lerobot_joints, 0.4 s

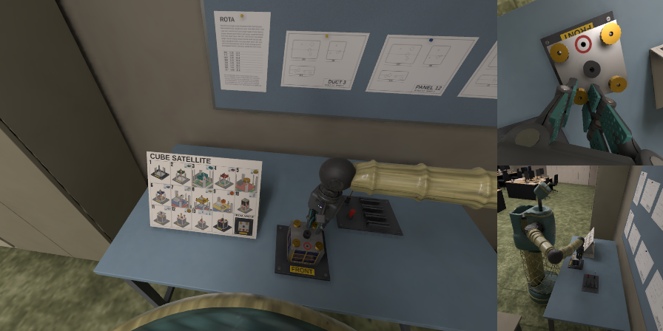R joints 96 42 74 128 86 78 -68, 552 -77 138, 0 0 -100, 45 90 0, 20. Torso joints 714. Base. Camera 129 24 747, 70 22 -68, 30 -95 0
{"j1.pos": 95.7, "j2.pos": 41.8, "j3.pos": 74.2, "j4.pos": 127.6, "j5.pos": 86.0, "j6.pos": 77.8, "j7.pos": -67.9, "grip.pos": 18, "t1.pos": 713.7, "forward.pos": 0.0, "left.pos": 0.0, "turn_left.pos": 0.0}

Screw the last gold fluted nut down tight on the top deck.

{"j1.pos": 94.8, "j2.pos": 42.0, "j3.pos": 75.0, "j4.pos": 127.4, "j5.pos": 86.1, "j6.pos": 78.5, "j7.pos": -20.1, "grip.pos": 10, "t1.pos": 714.6, "forward.pos": 0.0, "left.pos": 0.0, "turn_left.pos": 0.0}
